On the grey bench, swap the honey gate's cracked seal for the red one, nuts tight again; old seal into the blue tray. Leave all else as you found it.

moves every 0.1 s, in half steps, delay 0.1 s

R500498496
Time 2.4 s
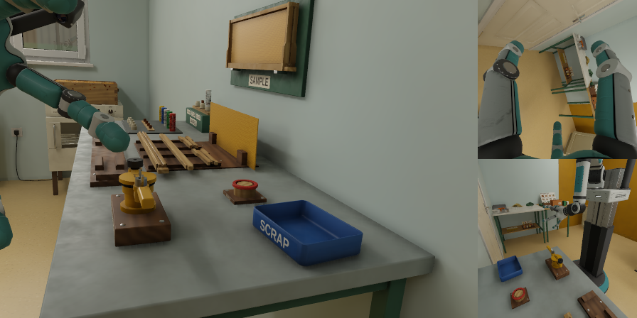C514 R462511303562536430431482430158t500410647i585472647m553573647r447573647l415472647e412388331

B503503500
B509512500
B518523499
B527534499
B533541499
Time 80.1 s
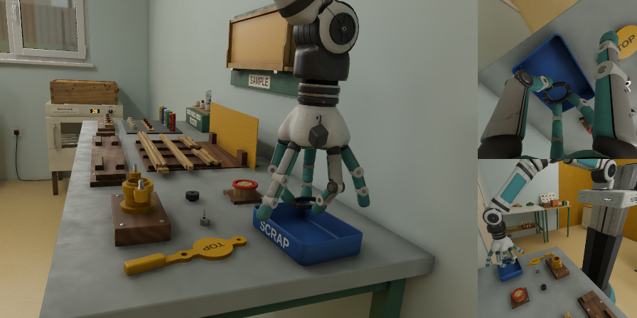C514 R529551384500600500454500589038t500473645i598468642m515521646r484522645l409471645e458421353

R497532494
R498532496
R498528496
R498522498
R498518498
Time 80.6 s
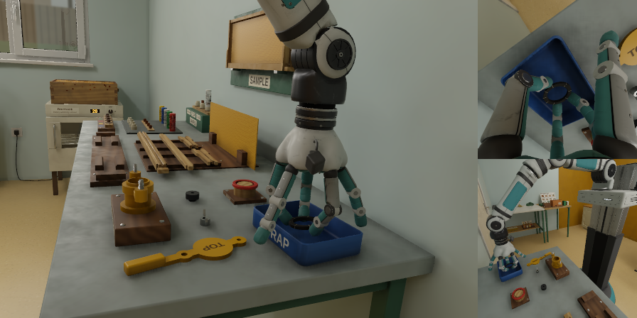C514 R529559384500600500454500589038t500473645i598468641m515521646r484522645l409471645e459428353

R500512498
R500506498
hold
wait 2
R498496498t500501500i501500499m498499499r501499500
R498496498500498500500t500499500i501500500m500499500r500499500
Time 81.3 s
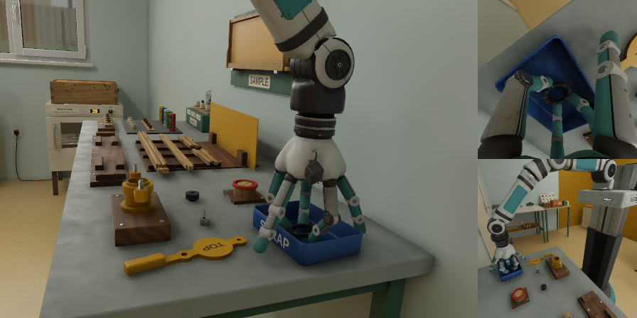C514 R529561384500600500454500589038t500473645i598468641m515521646r484522645l409471645e459430353

Rm500501500r500501500
Rm501501500r500501500
Rt500500499r500501500
R500494498t500499500i499500501m501501500r499501500
R500480498t500496500m502504500r498504500
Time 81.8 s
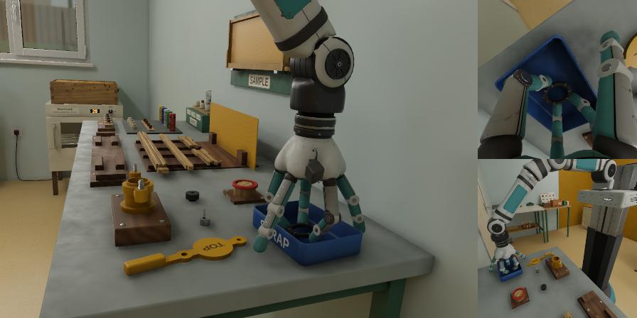C514 R529560384500600500453500588043t500470645i598468641m517523646r482524646l409471645e459430353

R498464498t500496500m502504499r497504499
R496446500i501500500r498503499
R493434507500506500500t500498500i507498495m502503500r499501500l491497495
R481434530500524500500t500499501i510497492m502502501r499501501l487496492
R468446556500544500500t500499501i508497494l485495491
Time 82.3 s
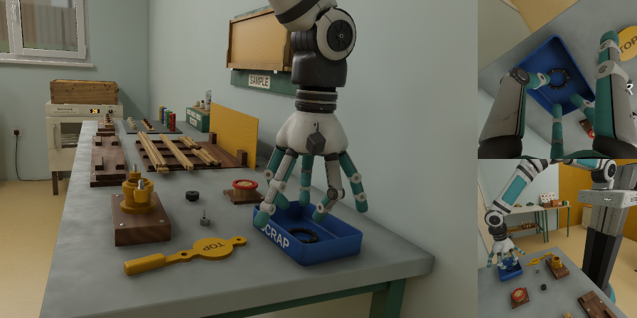C514 R527546387500600500461500592052t500466646i601467639m520528646r480527646l403469641e456417354

R460470573500564500500t500499501l488496491
R455490580500578500500i510497492l490497492
R453498580500586500500t500499500i507498494r500501500l493498494
R453498580502588500500i507498494
R454498578502586500500i504499496
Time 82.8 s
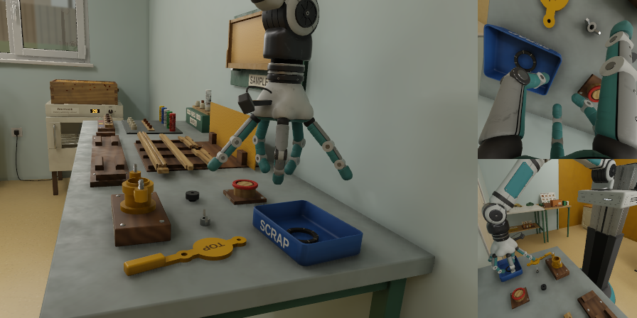C514 R516543407501600500524500597054t500465647i609465633m520528646r479528646l389464631e449415365

R456498575500586500500i503499497l499499499
R461502569500588502500
R468510558502592500500
R476518539502586500500
R486524518502570500500
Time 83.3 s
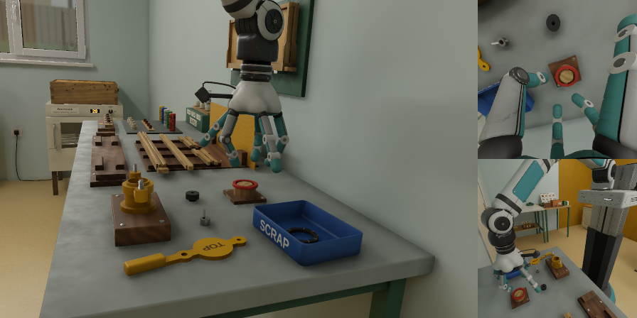C514 R506545426500600499588500547055t500464646i613464629m520528646r479529646l388463629e444420374

R494520505502548500500
R498510498
R500500498500504500500
hold
hold
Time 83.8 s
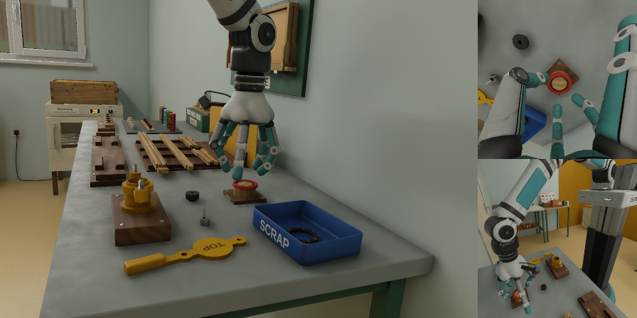C514 R505548428500600500598500519055t500464646i613464629m520528646r479529646l388463629e444422375

hold
hold
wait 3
R502512500t500497500m502503500r498503500
R504524502t500496500m503504500r497504500
R502530502t500496500
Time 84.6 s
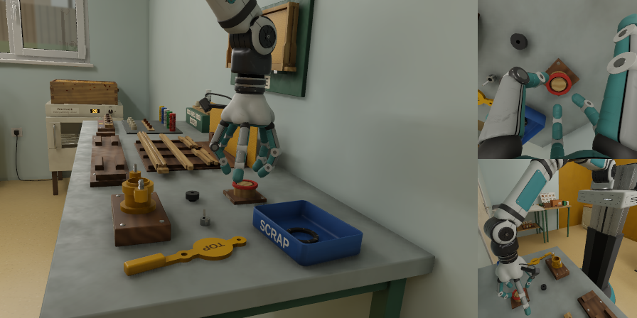C514 R506552429500600500598500520061t500462647i613464629m522531647r477531646l388463629e445426376

R500528500502500500500
R500522498
R500514496
hold
hold
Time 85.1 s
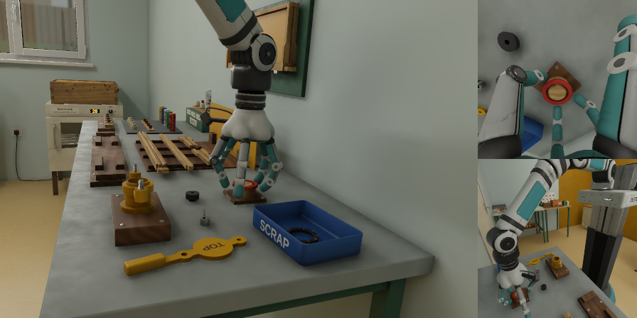C514 R506557429500600500598500520064t500460647i613464629m523532647r476533646l388463629e445431376

R500498498
hold
Rt500502500m499499500r500499500
Rt500505500m497496500r502496500
Rt500508500m495493500r505494500
Rt500505500m497496500r506492500
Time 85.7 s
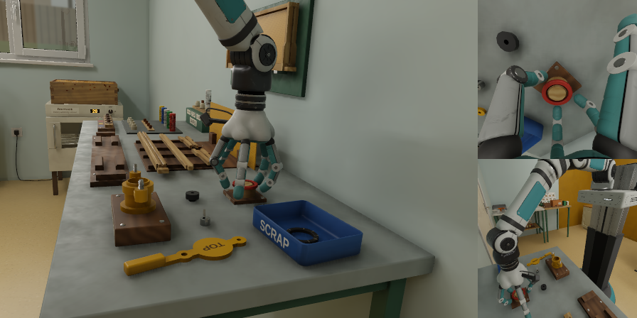C514 R506557429500600500598500520057t500464647i613464629m521529647r478530646l388463629e445431376

Rt500505500m497496500r503497500
Rt500504500m497496500r502496500
Rt500503499i499500501m498498499r500499499
Rt500506497i495501504m497496498r503496498l503501503
R498496496t500507497i494502505m497496498l506502505
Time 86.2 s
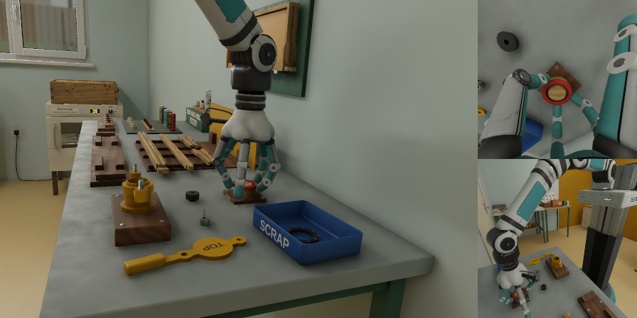C514 R506557429500600500598500520049t500468647i612464630m519526647r480527646l388463630e445431376

R498486496t500507497i494502505m497495498r504495498l506502505
R498472498i494502505l506502505
R498454496t500506498i494502505m497495498l506502505
R493438491i494502504l506502505
R479424478500498500500i494502504l506502504
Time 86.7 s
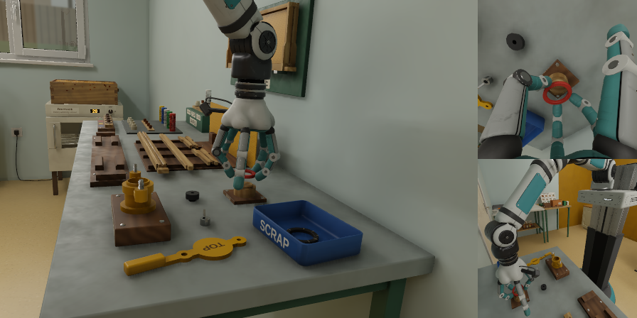C514 R505548428500600500598500520042t500472645i603467638m517524645r483524645l397466637e444422375

R464420466500496500500i494502504m498497499l504502503
R444436448500494500500i493502504
R426460434498492502500i493502504r502498499l504502502
R420482429498492502500l503501502
R419494427500492500500i495502503
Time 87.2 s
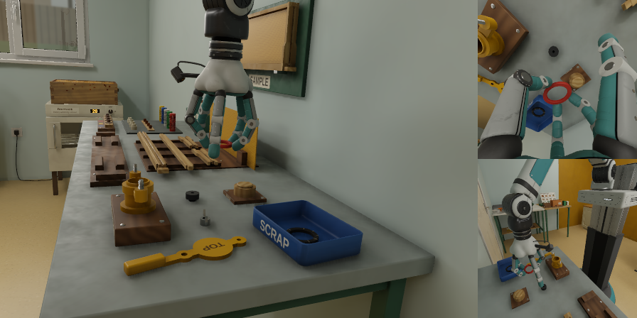C514 R487534412500600500596500526040t500472645i593470643m517523645r483523645l403469642e437396369

R417498425500490500500l504501502
R417498425498490502500i497501501l502501501
R419500427498492502500
R426502432500492500500l502500501
R442516446500492500500
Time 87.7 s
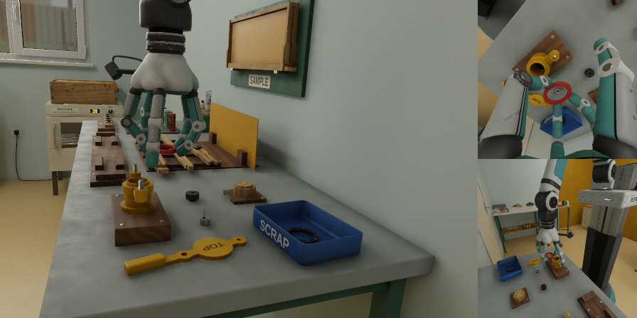C514 R467535395501600501594499534040t500472645i589471645m517523645r483523645l406470643e430382362

R460530462m498498499
R480534480498498502500
R493528493l501501500
R498514498500500500500
R500502498l501501500
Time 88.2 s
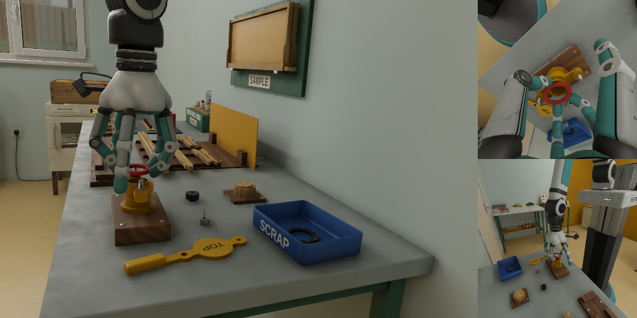C514 R462542390500600500593500536040t500472645i589471645m516523645r483523645l409470644e431385364

Rl502501501
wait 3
Rl501500500
hold
hold
R500504496
R500510498r501498499
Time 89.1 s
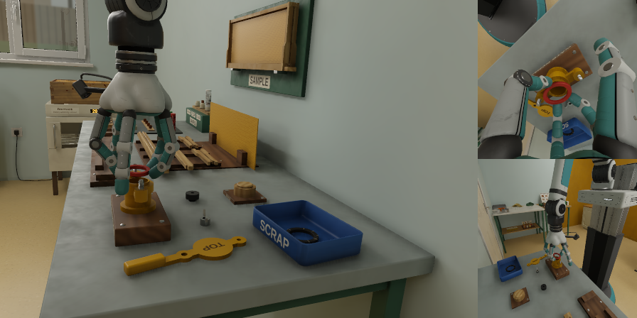C514 R462542390500600500593500536040t500472645i589471645m516523645r483523645l411471645e432386364

R500512498
R500510498
R500508498r502498500
R500506496
hold
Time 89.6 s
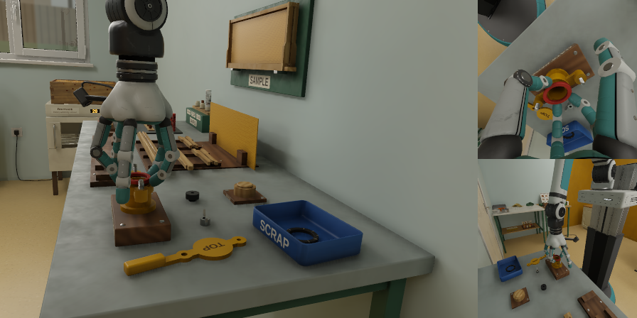C514 R462545390500600500593500536040t500472645i589471645m516523645r483523645l411471645e433388365

hold
R498500498
hold
Rt500503500
hold
Rm498497499
Rt500503499r502497499
Rm497496499
hold
Rm498498499r502498499
Rt500501500m500499500r501500500
R500502496t500499500m500501500r500501500
Rm501501500r499501500
R498504498t500499500m501501500r499501500
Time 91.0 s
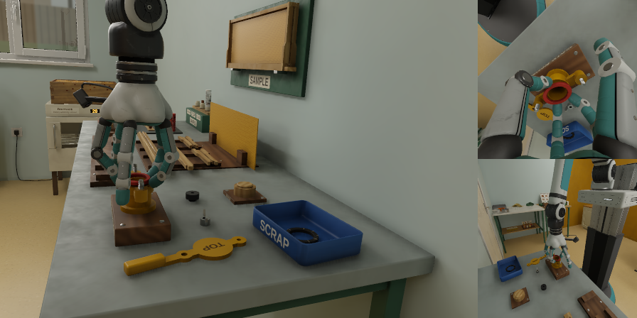C514 R462546390500600500593500536041t500472645i589471645m517523645r483523645l411471645e433388365

Rt500499500m501501500r499501500
R500504496t500496500m502503500r498503500
R500504496t500490500i508497496m505507500r495507500l492497496
Rt500488501i513496492m507509501r493509501l487496492
R500500498i513496492r496506501l487496492
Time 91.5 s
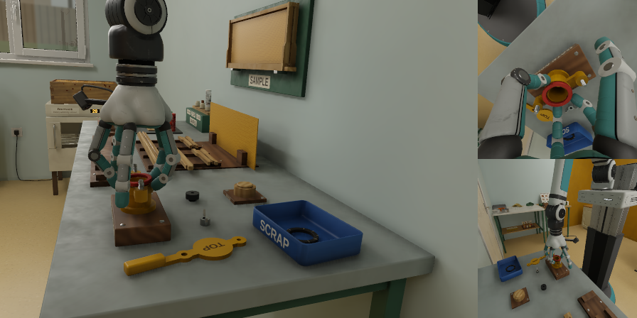C514 R462547390500600500593500536060t500462646i597468640m522531646r478531646l403468641e434389366

Rt500497501i513496491m502503501r498502501l487496491
Ri509497493l491497494
Ri507498495m499499500l493498495
Rt500501500i505498496l494498496
Ri504499497m500499500l495498496
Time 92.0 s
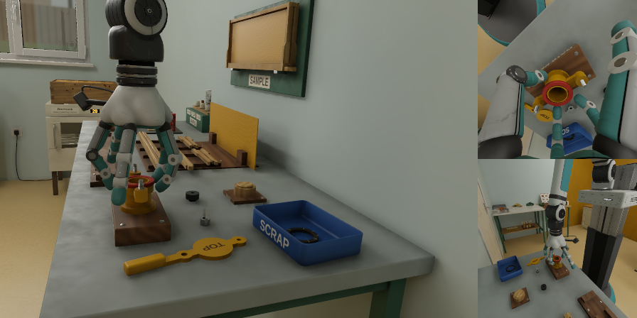C514 R462547390500600500593500536062t500461647i610464631m523532646r477532647l390464632e434389366

Ri503499497
R498484498l498499498
R500466496l499500499
R501450492
R506444483502504500500
R517452458500526500500
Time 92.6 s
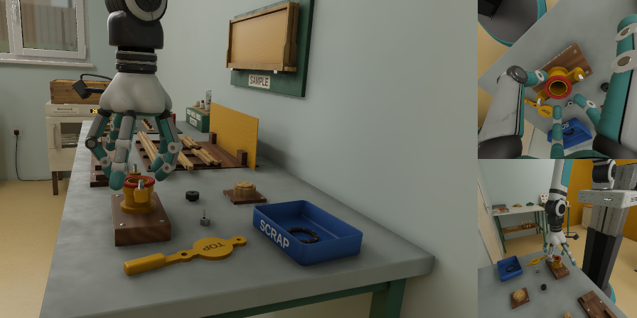C514 R462539389500600500593500536062t500461647i612464629m523532646r477531647l387463629e430382361

R531470432500552500500
R539486417500580502500
R542496411500600502500
R540508409500608500500
R537520415498606500500
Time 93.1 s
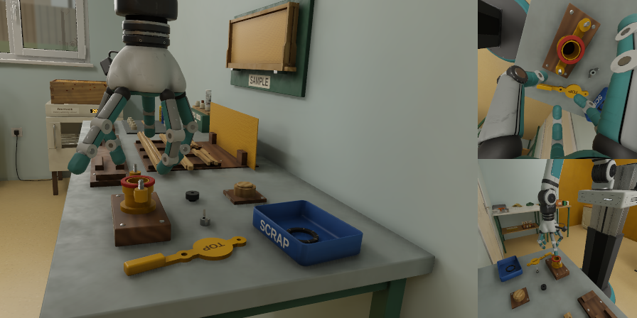C514 R472534370499600501595501469062t500461647i612464629m523532646r477531647l387463629e436378347

R527544439498588500500
R516564464498566498500
R506566483500536498500
R499556494
R498540498
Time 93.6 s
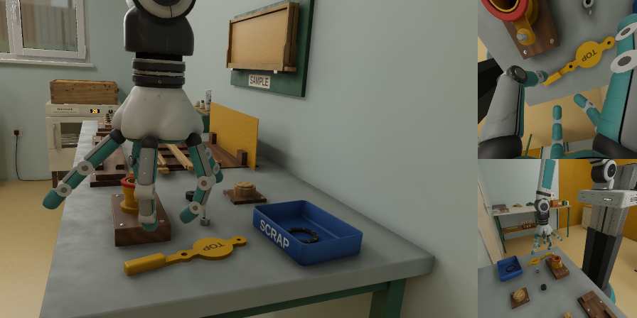C514 R477549358500600501559501419062t500461647i612464629m523531646r477531647l387463629e447390345

R498526500
R500512500500500500500
hold
hold
hold
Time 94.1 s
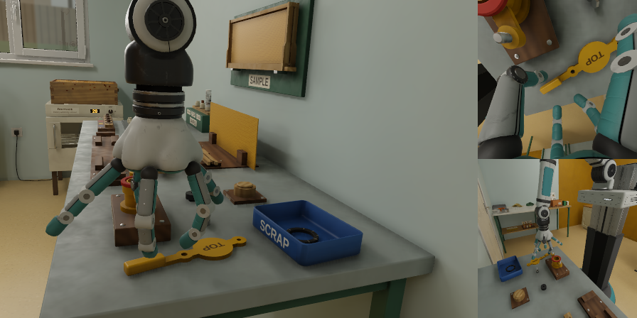C514 R477553358500600500559500419062t500461647i612464629m523531646r477531647l387463629e449393346

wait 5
R498506498t500503500m498498500r502497500
R498516500t500507500m496495500r504494500
R498520500t500510500m494492500r506492500
R498520500t500511500m493491500r507491500
R500518500500502498500t500511500m493490500r507490500
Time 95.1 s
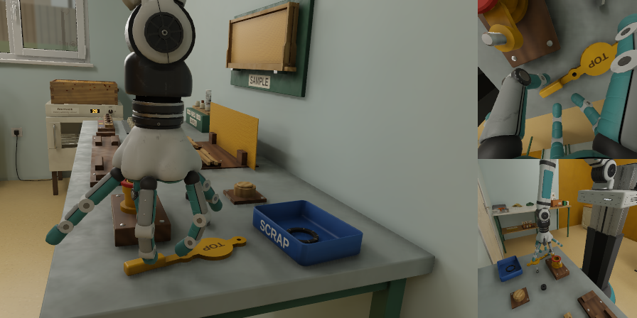C514 R477557358500600500559500419044t500471647i612464629m518525647r482524647l387463629e450397347

R498516498t500503499m498498499r502497499
R498514498t500510496i499500501m495493496r506492496l504501503
R500510498t500502500i501500500m499498500r502498500l500500499
R500508498t500501500m500499500r501499500l499500500
R500506498t500506497i497501503m496495498r504495497l502500502
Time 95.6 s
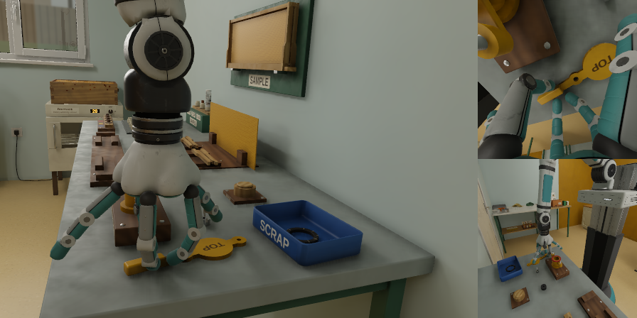C514 R477561358500600500558500419028t500479646i614463628m514518646r487517646l389464630e452400348

Rt500500501i499500501m500500501r500500501l499499499
Rt500500501m500500501r500499500
Rt500505498i498501502m497496498r503496498l502501502
Rt500498501i501500499m500500501r499501501l498500499
Rt500499501r499501501
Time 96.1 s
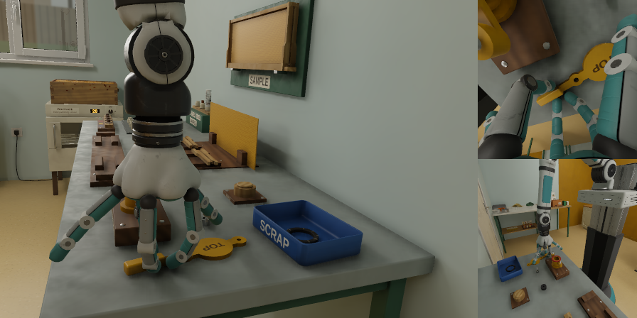C514 R477562358500600500558500419021t500482645i611464631m511516645r489515645l388464630e452400348

Rt500495502m500500502r500500502
Rt500498501m498498501
Rm497496501r502497501
Rm497496500r503497500
Rt500499500m497495499r503496500
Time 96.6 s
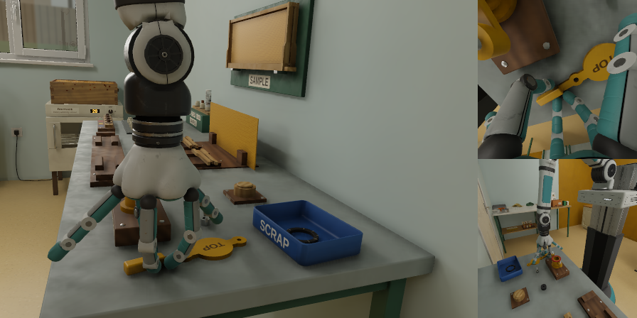C514 R477562358500600500558500419020t500479646i613463629m509513647r490513647l387463629e452400348

Rm496495499r503496500
Rm497495500r503496500
Rm497496500r503496500
Rm497496500r503495500
Rm496494501r504495499
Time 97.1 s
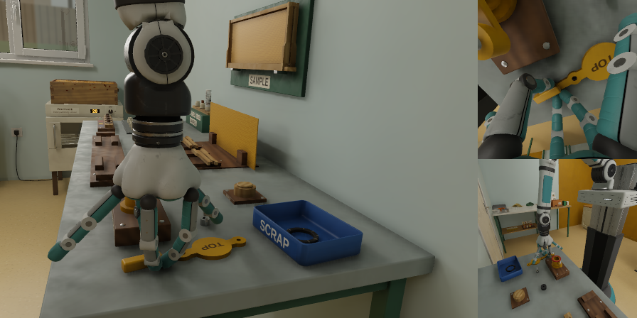C514 R477562358500600500558500419014t500477646i613463629m507508647r493509648l387463629e452400348

Rm499499499r505494501
R498500498t500504498i499500501m496496496r505494498
Rt500513494i495501504m492491491r509491491l503501503
Rt500520489i494502505m487485487r512486485l506502505
Rt500521488i494502505m487485487r512486485l507502506
